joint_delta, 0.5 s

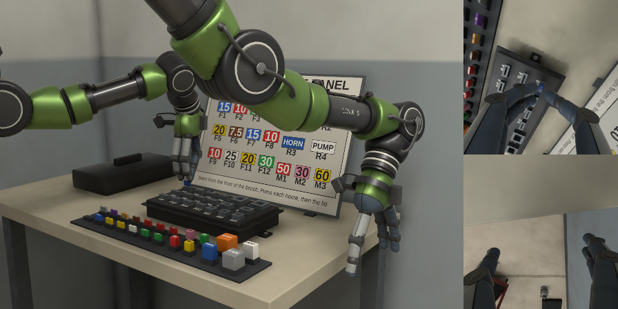R joints 18 37 40 -13 -116 -19, 569 -399 5, 0 0 -100, 100 0 0, 126, tips 0 -75 146, 12 74 147, -12 74 147. L joints -23 15 89 -24 -79 -137, 566 52 81, -9 -2 -100, 93 35 -9, 10, tips 0 14 145, 12 -13 146, -12 -13 146. Torso joints 753. Base. Camera -225 -773 376, 73 64 -22, 66 -75 -1

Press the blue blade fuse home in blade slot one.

R500501499500501500500 L507448568573599326499t500499500i500500500m500501500 B500500500
